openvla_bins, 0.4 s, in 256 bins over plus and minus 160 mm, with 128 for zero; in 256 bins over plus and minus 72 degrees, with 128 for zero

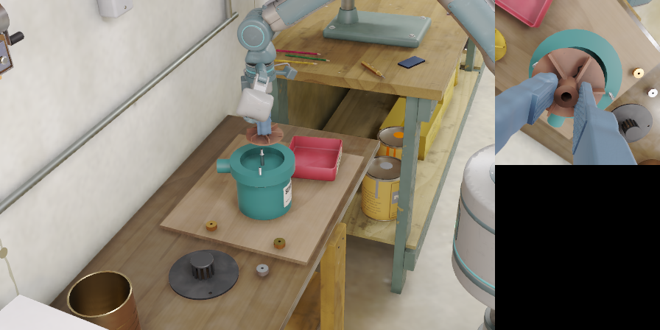R 39 -87 1538, 7 83 55, 3 55 -83, 24. Base. Camera 1017, -6 -83 -55

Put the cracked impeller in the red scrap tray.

172 92 170 128 125 126 0 128 128 128
